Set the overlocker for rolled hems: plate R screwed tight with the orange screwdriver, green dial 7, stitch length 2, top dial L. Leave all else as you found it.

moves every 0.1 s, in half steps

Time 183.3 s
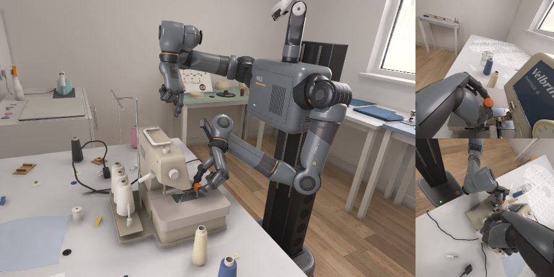C522 R466559476455583534554555436000t535577595i530610621m506540565r487538560e472531557 L500610421438568461435484575006t517469623i525438625m506455564r486457556e591615450

L500510500501496498500
L502508496500514500500
L504504495500528500500
L505504494500536500500e552502485
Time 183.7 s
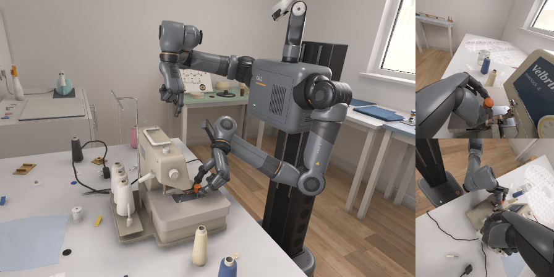C522 R467559476455583534554555436000t535577595i530610621m506540565r487538560e472531557 L500610421434568468445485582007t517470623i525438625m506455564r486457556e595615449

L503504495500536500500e553502497
L501504494500536500500
L501504494501538498500
L502504492501538498500
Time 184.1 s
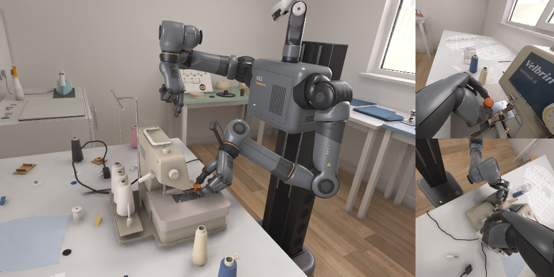C522 R467559476455583534554555436000t535577595i530610621m506540565r487538560e472531557 L500610421429569487468485594007t518470623i525438625m506455564r486457556e605615447

L502504492500536500500
L501504494500536500500
L501504494500534500500
L501504498500522500500
